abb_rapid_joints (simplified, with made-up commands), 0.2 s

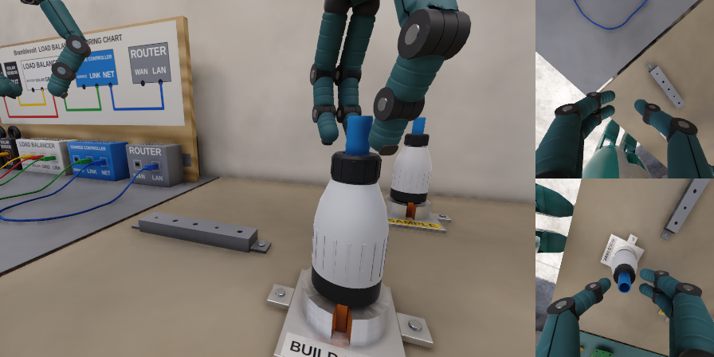R joints 123 52 -78 117 110 -86 76, 377 -41 1015, 1 0 -100, 97 25 1, 39, tips 0 -28 145, 12 29 147, -12 28 147. L joints 107 86 -65 107 -71 100 -10, 450 299 1060, -1 -1 -100, 54 -84 1, 26, tips 0 22 145, 12 -21 147, -12 -21 147. Torso joints 434. Base. Head 6 14. Camera 196 9 1020, 96 9 -25, 10 -100 0
T_ROB_R: MoveAbsJ [123.4,52.1,-78.3,116.7,109.6,-85.6,76.2], v10, fine, tool0;
T_ROB_R: g_MoveTo 39.2;
T_ROB_R: Set_thumb [0.0,-28.1,145.5];
T_ROB_R: Set_index [11.5,28.6,147.0];
T_ROB_R: Set_middle [-11.5,27.9,147.1];
T_ROB_L: MoveAbsJ [107.0,86.3,-65.2,106.6,-71.0,100.5,-9.7], v10, fine, tool0;
T_ROB_L: g_MoveTo 26.3;
T_ROB_L: Set_thumb [0.0,22.2,145.3];
T_ROB_L: Set_index [11.5,-21.2,146.9];
T_ROB_L: Set_middle [-11.5,-21.4,146.9];
Set_torso [434.0];
Set_base [0.0,0.0,0.0];
Set_head [5.6,14.3];

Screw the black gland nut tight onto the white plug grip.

T_ROB_R: MoveAbsJ [125.9,54.1,-75.6,115.3,113.7,-89.1,74.4], v200, fine, tool0;
T_ROB_R: g_MoveTo 38.9;
T_ROB_R: Set_thumb [0.0,-28.3,145.5];
T_ROB_R: Set_index [11.5,26.8,147.1];
T_ROB_R: Set_middle [-11.5,27.6,147.1];
T_ROB_L: MoveAbsJ [107.0,86.3,-65.2,106.7,-71.0,100.5,-9.7], v10, fine, tool0;
T_ROB_L: Set_thumb [0.0,22.0,145.2];
T_ROB_L: Set_index [11.5,-21.3,146.8];
T_ROB_L: Set_middle [-11.5,-21.8,147.1];
Set_base [0.1,-0.1,0.0];
